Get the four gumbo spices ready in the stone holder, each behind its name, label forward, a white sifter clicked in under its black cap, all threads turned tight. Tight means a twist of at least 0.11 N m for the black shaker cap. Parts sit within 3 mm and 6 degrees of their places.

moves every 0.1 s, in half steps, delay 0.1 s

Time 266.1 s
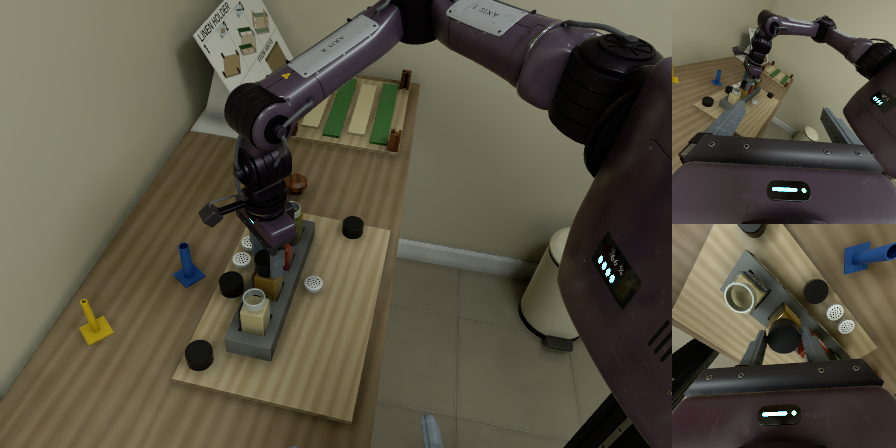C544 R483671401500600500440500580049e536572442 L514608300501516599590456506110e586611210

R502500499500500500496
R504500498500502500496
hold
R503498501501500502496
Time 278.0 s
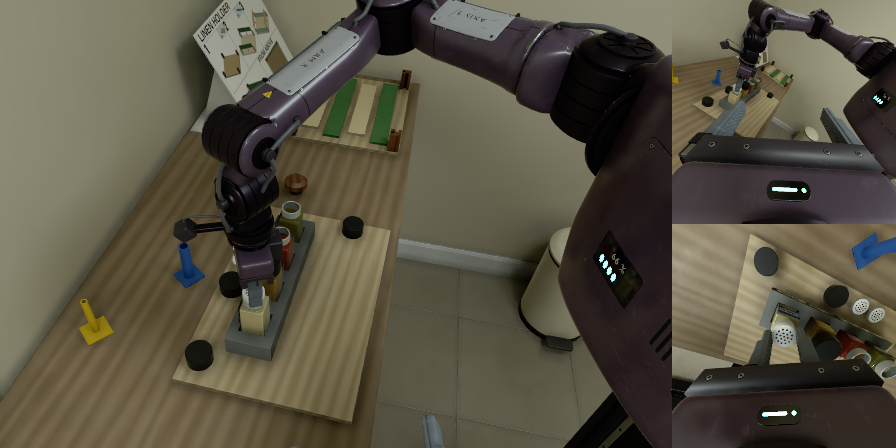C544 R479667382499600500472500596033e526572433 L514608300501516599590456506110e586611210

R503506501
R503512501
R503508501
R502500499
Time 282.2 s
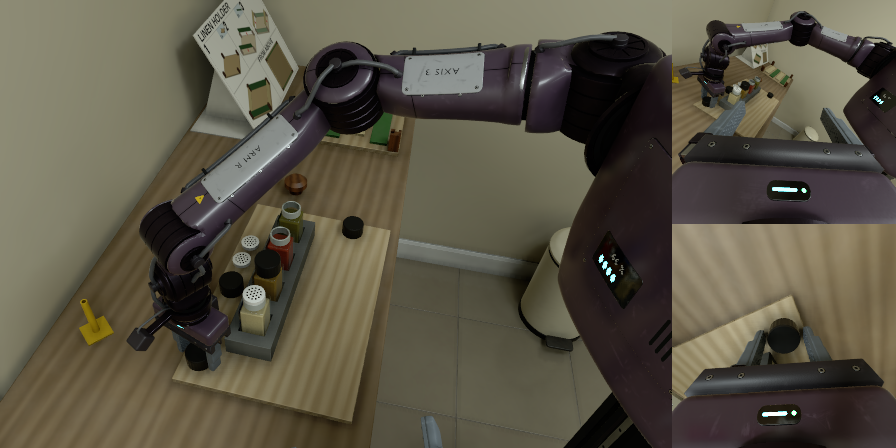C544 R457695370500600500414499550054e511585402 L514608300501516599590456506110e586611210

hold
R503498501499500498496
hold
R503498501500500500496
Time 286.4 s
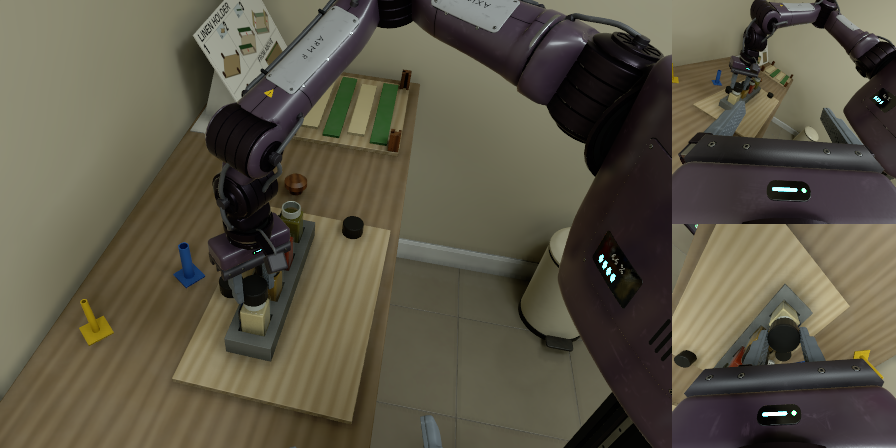C544 R479668383501600500420500440043e524561429 L514608300501516599590456506110e586611210

R503508501500546500500e497506497
R503504501500590500500e497512499
R503504501500610500500
R503504501498614501500
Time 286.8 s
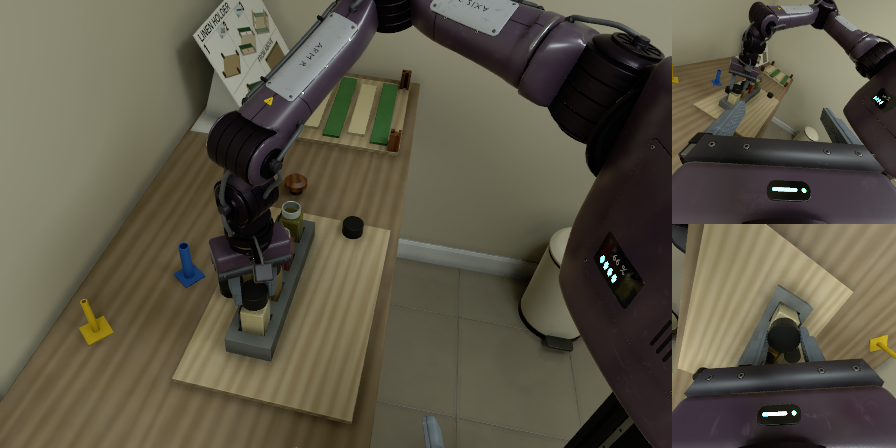C544 R479670383500600500405500469043e523563429 L514608300501516599590456506110e586610210

R503504501498616501500
R503504501500616500500
R503504501500616500500e501514502
R503504501500614500500
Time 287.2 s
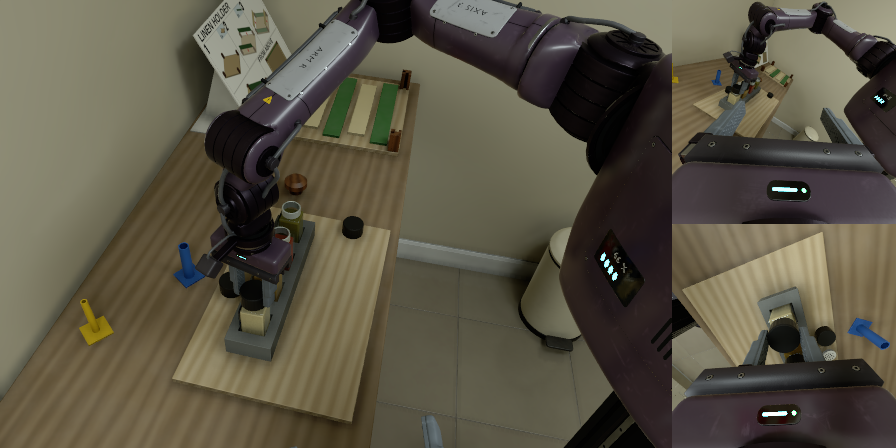C544 R479670383500600500415500552043e525567431 L514608300501516599590456506110e586610210

R503504501500614500500
R503504501500616500500
R503504501500616500500
R503504501500614500500e497512497
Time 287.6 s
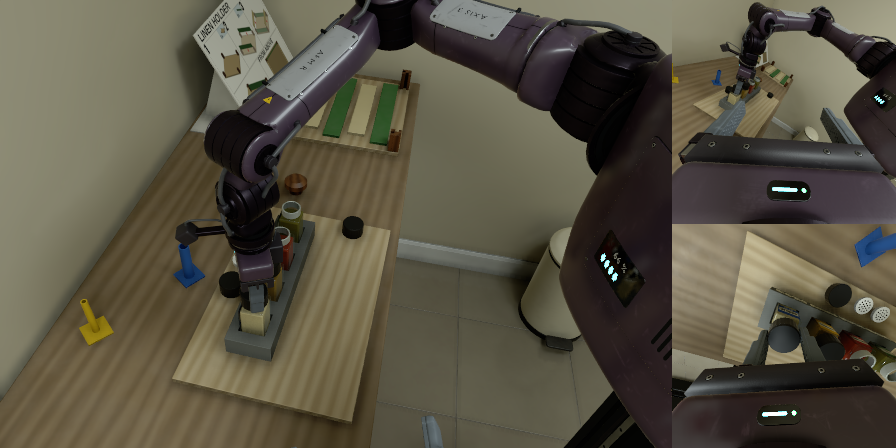C544 R479670382500600500484500599043e525570432 L514608300501516599590456506110e586610210

R501504502500614500500
R501504502500616500500
R501504502500616500500
R501504502500614500500
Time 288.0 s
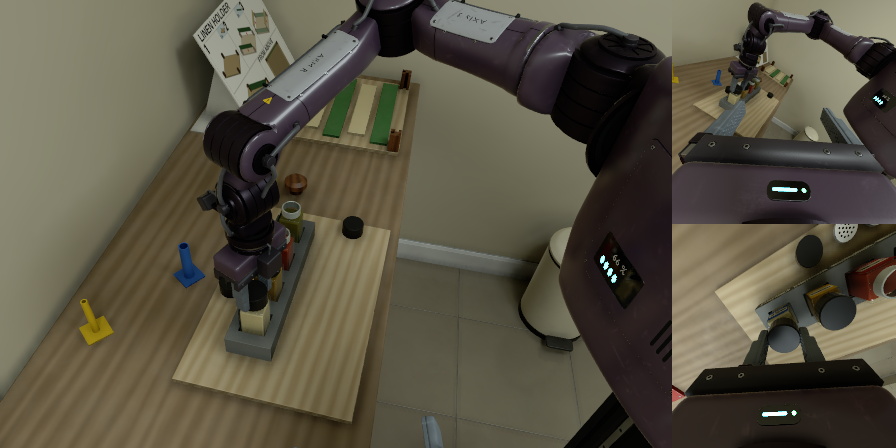C544 R479670382500600500565500576043e526573433 L514608300501516599590456506110e586611210

R501504502500614500500e499510498
R501504502500614500500
R501504502500616500500
R503504503500616500500
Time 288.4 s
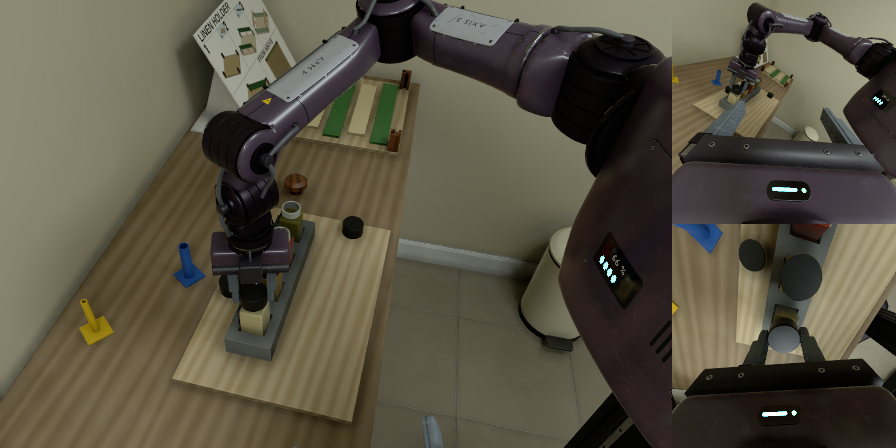C544 R479670382500600500600500502043e527576433 L514608300501516599590456506110e586611210

R503504503500614500500
R502504504499614498500e498510496
R503504503499616498500
R503504501500616500500
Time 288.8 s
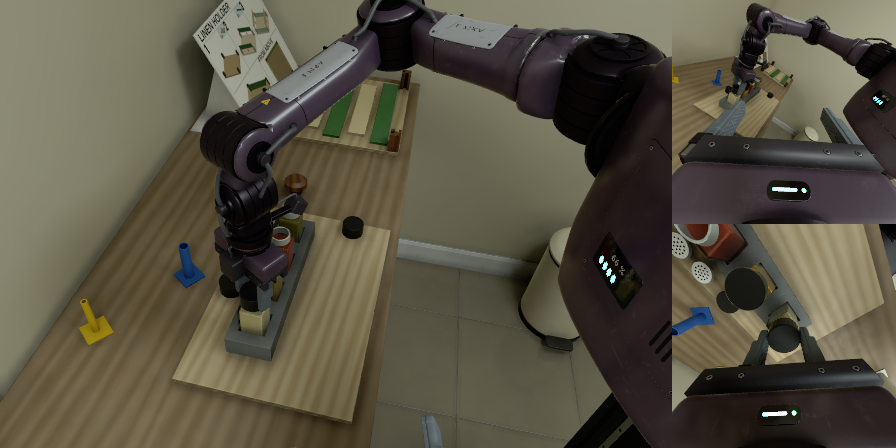C544 R479670382500600500566500425043e527579433 L514608300501516599590456506110e586611210

R503504503500614500500
R503504503500608500500
R503504503500568500500e499504498
hold
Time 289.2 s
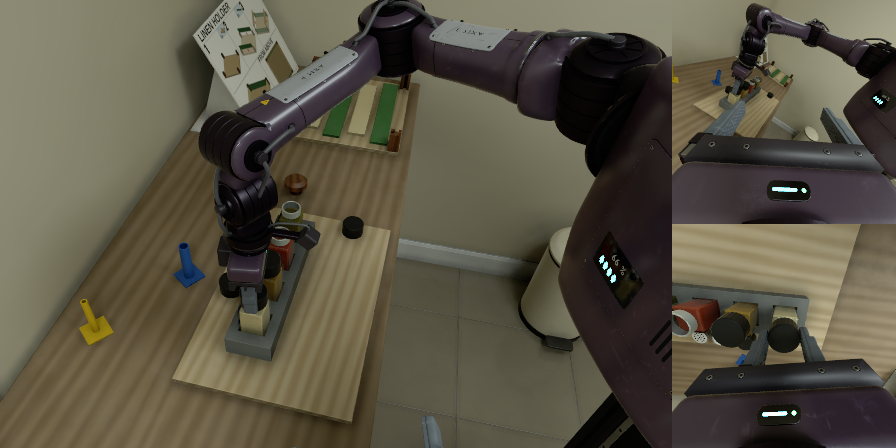C544 R479670382500600500488500401043e528582433 L514608300501516599590456506110e586611210

hold
hold
R503504501500502500510
hold
hold
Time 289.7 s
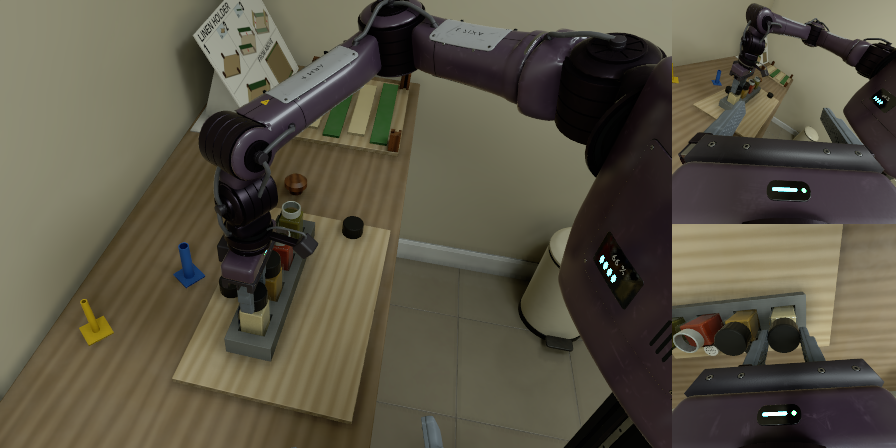C544 R479670382500600500478500403043e528581433 L514608300501516599590456506110e586611210

hold
hold
hold
R503496501500474500500
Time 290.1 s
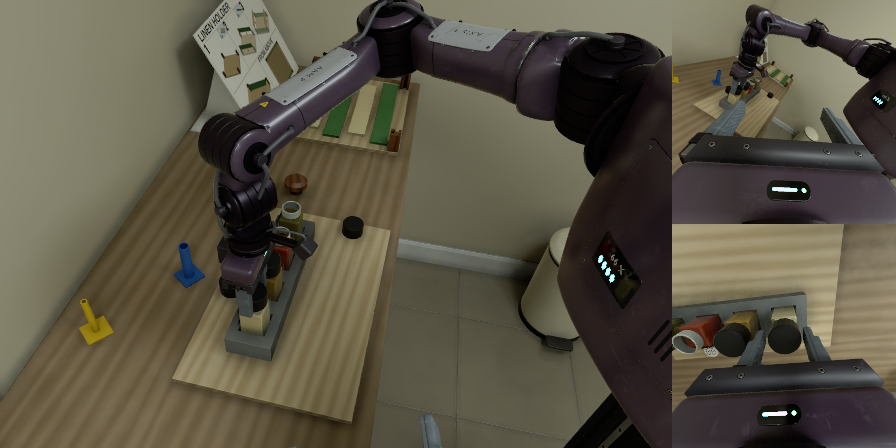C544 R479671383500600500477500403053e528581433 L513608300501516599590456506110e586611210

R504494500500430500500e495482498
R504494498500400500500e492470497
R502496499500390500500
R502498499500388500500
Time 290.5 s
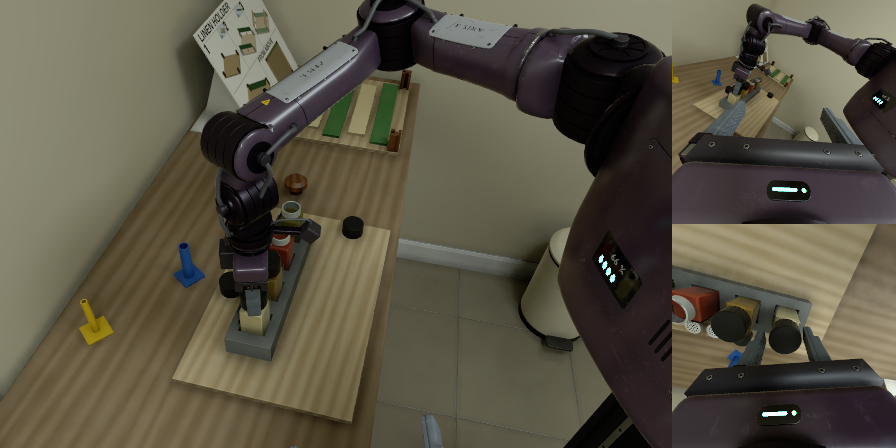C544 R479671383500600500522500402053e527578433 L514608300501516599590456506110e586611210

R503498501500388500500
R503498501500388500500
R503498501500388500500e493482494
R502500499500390500500
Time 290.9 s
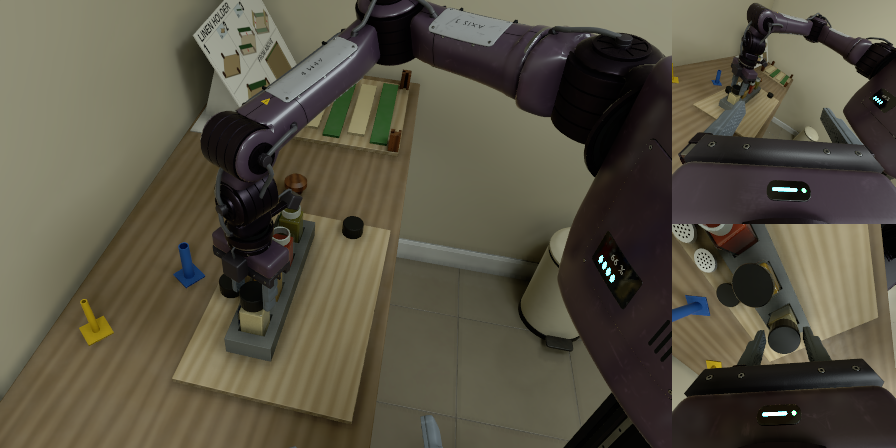C544 R479670383500600500588500453053e527576433 L514608300501516599590456506110e586611210

R500498500500388500500
R503498501500388500500
R503498501498390501500
R503498501498390501500e493484494
